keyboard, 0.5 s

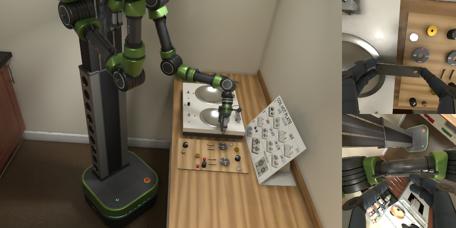R -214 452 1122, -33 88 34, 60 47 -65, 40, tips 0 -29 145, 12 28 146, -12 28 146. L 359 1081 1293, 0 100 -1, -4 -1 -100, 83, tips 0 49 145, 12 -51 146, -12 -51 146. Base. Camera 2049, 4 62 79, 100 -6 0

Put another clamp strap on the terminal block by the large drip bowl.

L> d47 r16 w140 e2 x15
